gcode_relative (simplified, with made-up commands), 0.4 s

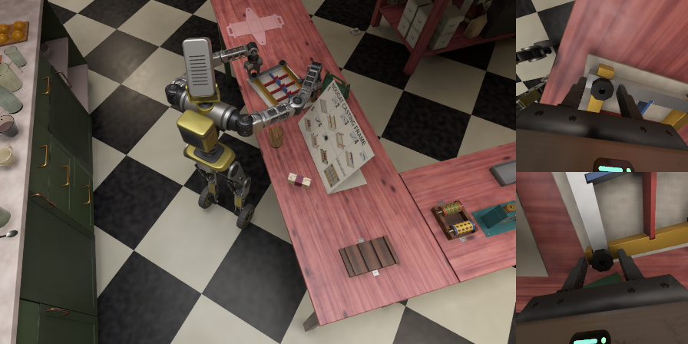R 591 -361 1001, 0 0 -100, 52 86 0, 56. L 564 36 1000, 0 0 -100, 90 -44 0, 56. Base. Camera -780 -822 2547, 41 27 -87, 50 -87 -3

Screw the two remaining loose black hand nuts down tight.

T1 G91 G1 X0.4 Y0.3 Z0.0 A0.0 B0.0 C0.0 S3.8
T2 G91 G1 X0.0 Y0.1 Z0.4 A0.0 B0.0 C-0.5 S3.8
